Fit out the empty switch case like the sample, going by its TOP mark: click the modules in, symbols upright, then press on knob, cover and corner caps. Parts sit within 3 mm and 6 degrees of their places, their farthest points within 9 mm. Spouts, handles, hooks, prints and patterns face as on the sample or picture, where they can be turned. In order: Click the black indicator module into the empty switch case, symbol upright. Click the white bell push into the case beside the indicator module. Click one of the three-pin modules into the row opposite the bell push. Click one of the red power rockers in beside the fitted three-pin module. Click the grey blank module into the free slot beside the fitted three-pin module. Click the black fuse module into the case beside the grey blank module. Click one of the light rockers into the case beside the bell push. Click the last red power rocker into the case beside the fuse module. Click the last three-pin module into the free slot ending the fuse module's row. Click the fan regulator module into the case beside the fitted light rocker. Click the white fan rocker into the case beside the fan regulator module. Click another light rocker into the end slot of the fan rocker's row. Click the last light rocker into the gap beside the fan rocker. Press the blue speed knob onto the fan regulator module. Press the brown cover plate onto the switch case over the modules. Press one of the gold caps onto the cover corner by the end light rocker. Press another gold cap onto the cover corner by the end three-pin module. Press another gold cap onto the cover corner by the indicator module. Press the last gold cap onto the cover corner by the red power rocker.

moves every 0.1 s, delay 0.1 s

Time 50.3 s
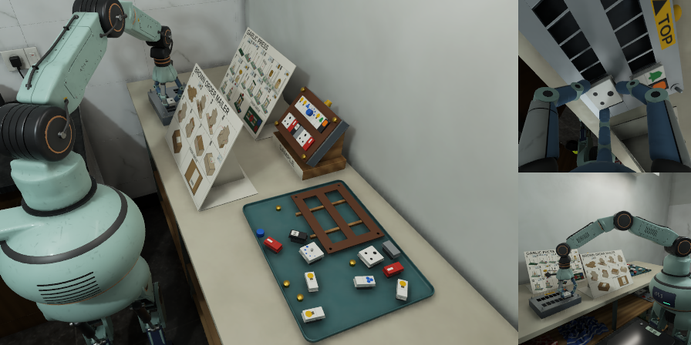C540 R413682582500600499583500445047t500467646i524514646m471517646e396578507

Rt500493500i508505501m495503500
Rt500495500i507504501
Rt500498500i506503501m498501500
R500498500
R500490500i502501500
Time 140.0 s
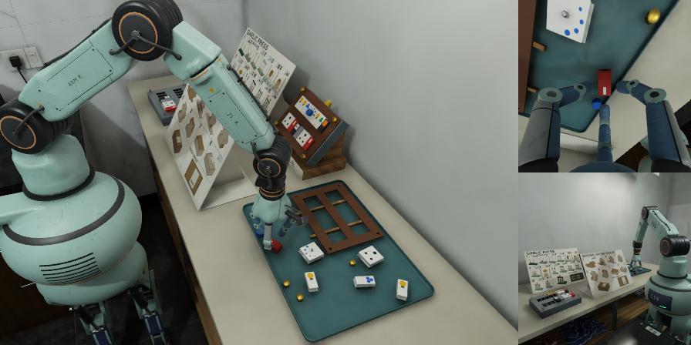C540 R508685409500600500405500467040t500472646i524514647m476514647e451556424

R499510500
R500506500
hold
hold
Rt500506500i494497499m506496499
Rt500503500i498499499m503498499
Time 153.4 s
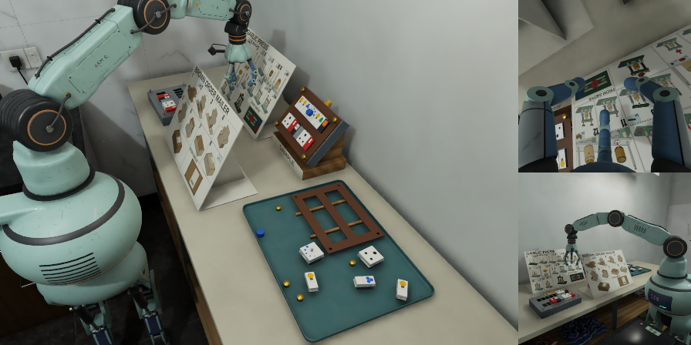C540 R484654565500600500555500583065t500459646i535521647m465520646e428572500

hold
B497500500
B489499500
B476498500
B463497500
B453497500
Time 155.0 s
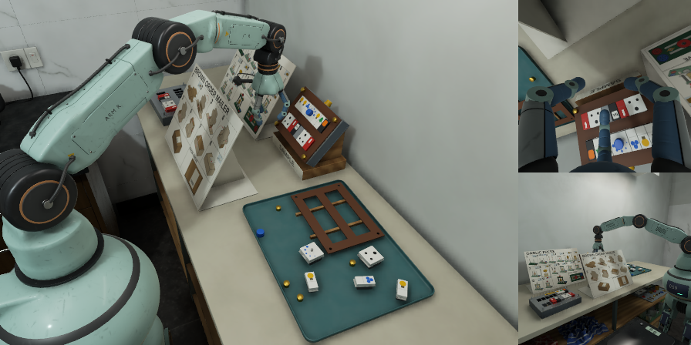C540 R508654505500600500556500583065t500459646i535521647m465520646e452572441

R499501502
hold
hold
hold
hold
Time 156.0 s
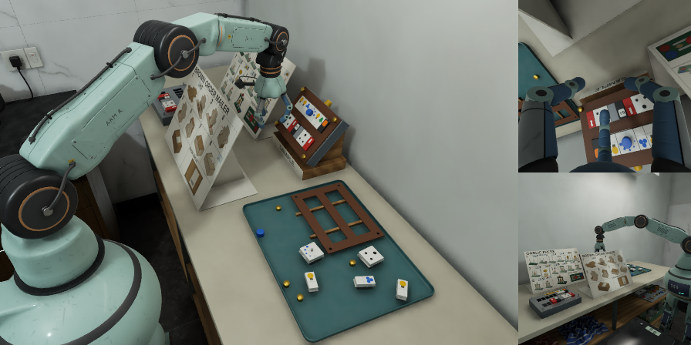C540 R509655503500600500556500583065t500459646i535521647m465520646e453572438

R516505472500497500500
R522507462500495500500
R527508453500494500500
R530510448500492500500
R531510446500491500500
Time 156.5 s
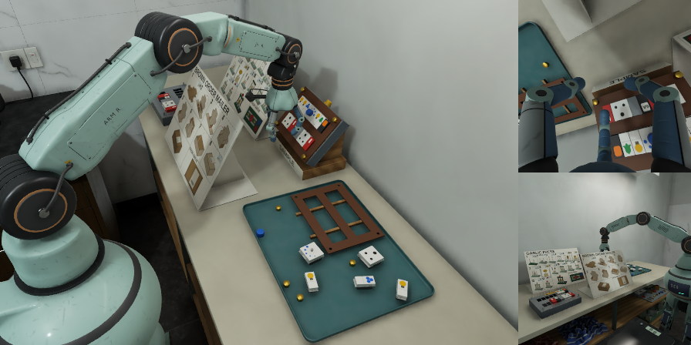C540 R518658486500600500550500587065t500459646i535521647m465520646e458566430

R531510446500490500500
R531510447500490500500
R531510447499490499500
R532511446499490499500
R532511446499489500500
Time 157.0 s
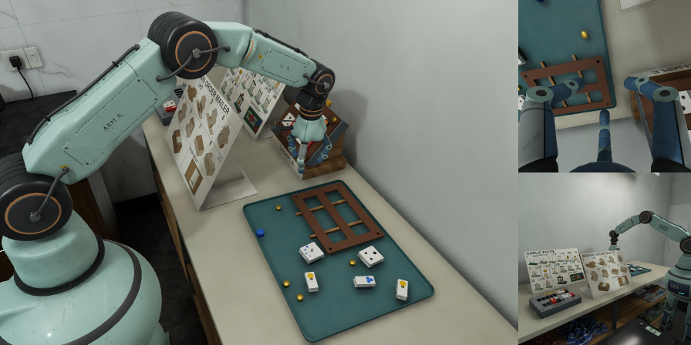C540 R535663456500600501533499594065t500459646i535521647m465520646e467563416

R532512447500489500500
R532512447500490499500
R532512447500491499500
R532513447499491500500
R533514447499492500500
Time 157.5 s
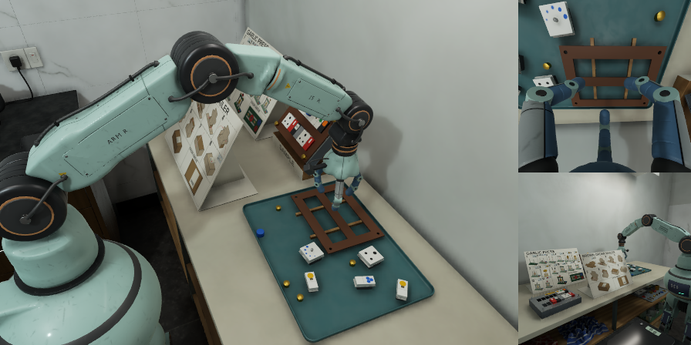C540 R552669427500600501514499599065t500459646i535521647m465520646e477568402

R532515450500494499500
R528515457500496499500
R523514464
R517512476
R511509487
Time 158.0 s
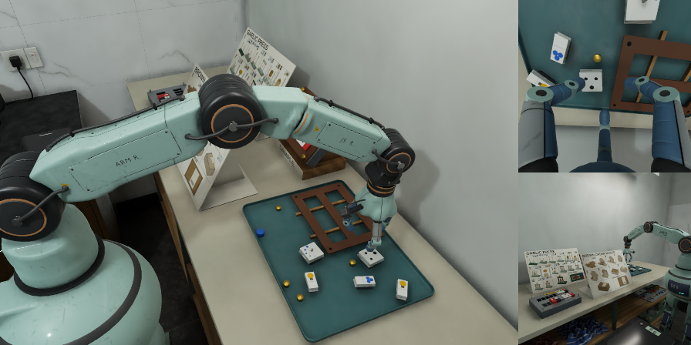C540 R568677402500600500504500600065t500459646i535521647m465520646e488582389

R506505494
R502502498500499500500
hold
hold
hold
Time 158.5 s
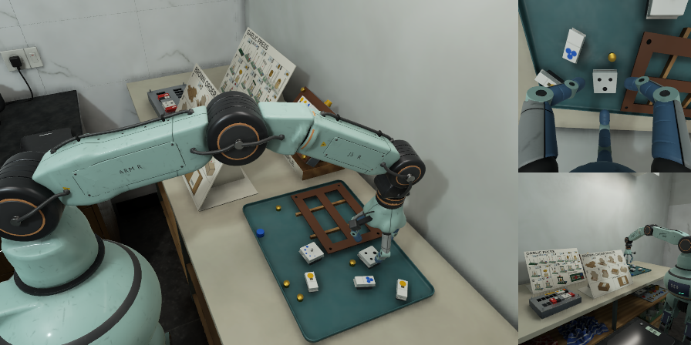C540 R571680398500600500503500600065t500459646i535521647m465520646e489587387

hold
R500503501
R500507501
R500512501
R499515501500501499500
R499516500
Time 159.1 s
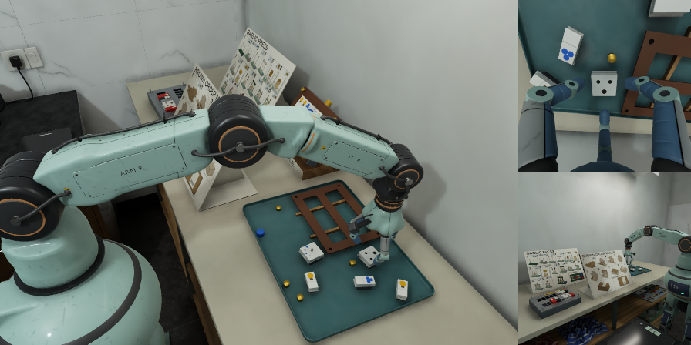C540 R571684398500600500504500600065t500459646i535521647m465520646e490589387

R500514500
R501510500
R500506500
hold
hold
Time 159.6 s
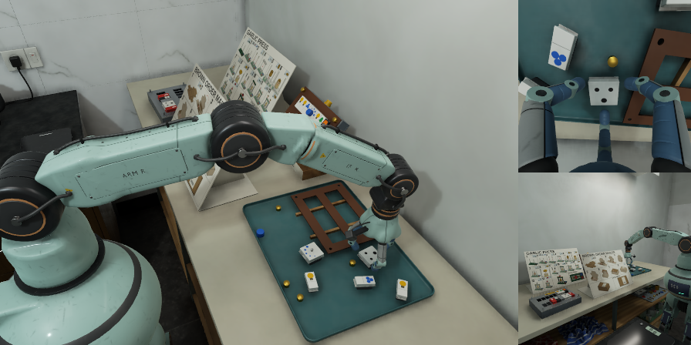C540 R570689398501600500504500600065t500459646i535521647m465520646e490592387

hold
Rt500511500i490494500m510494500
hold
Rt500512500i490494500m510494500
Rt500501499i498498499m502499499
Rt500506497i492493496m506496497
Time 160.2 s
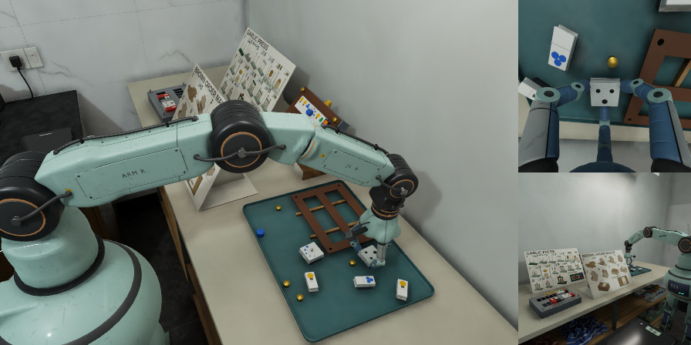C540 R570689398501600500504500600047t500468647i528518647m474515647e490592387

Rt500511495i485489493m512493494
Rt500514496i483488493m514492494
Rt500513496
Rm512494495
Ri485488493
Rm512494496
R500496500
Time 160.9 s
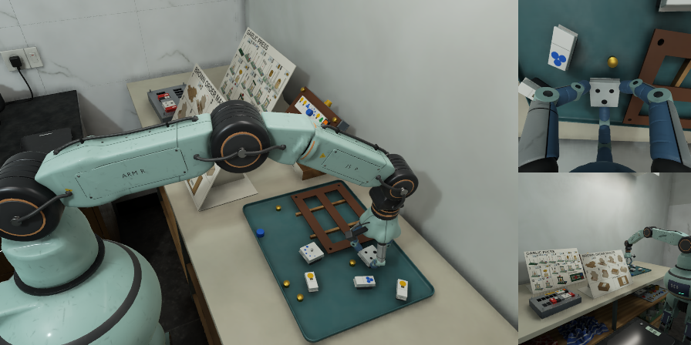C540 R570689398501600500504500600044t500469646i527517646m476513645e490592387

R500488500
R497479506
R491472516
R483472530
R475477543
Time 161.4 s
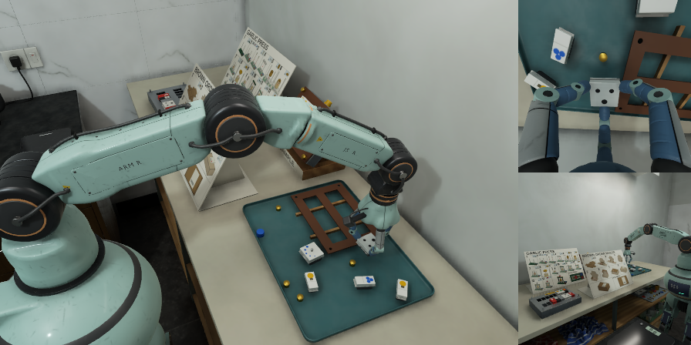C540 R568679403501600500504500600044t500469646i527516646m476513645e488585389

R469481551
R467483554i485487493
R467484552
R468484552500500501500
R468484552
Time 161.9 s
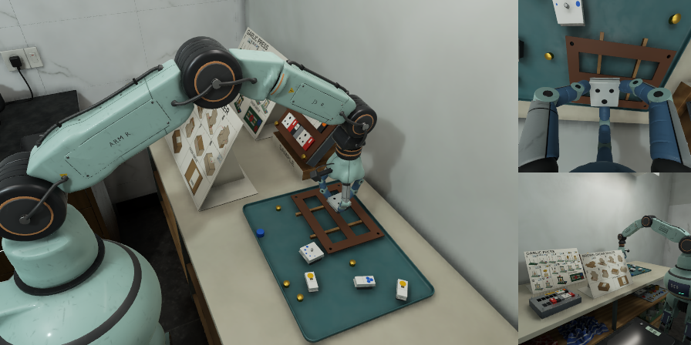C540 R552670431501600500504500600044t500468646i527516646m477513645e478569403

R467484553
R468484552
R467484552
R467485551
R467484552i486486493m510494496
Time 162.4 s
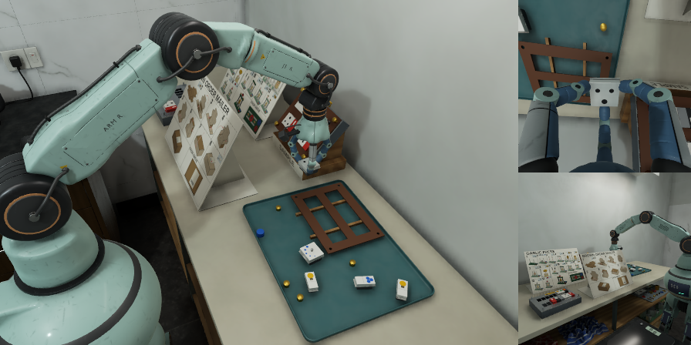C540 R534661460501600500504500600044t500468646i527516646m477513645e466563416

R468484552
R467484553
R468485552
R468485552
R470486548
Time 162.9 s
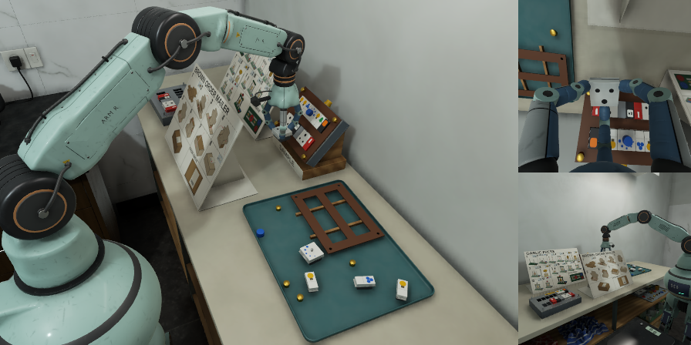C540 R517652488501600500504500600044t500468646i528516646m477513645e456564429

R473487542
R479490532
R486493522
R493496512
hold
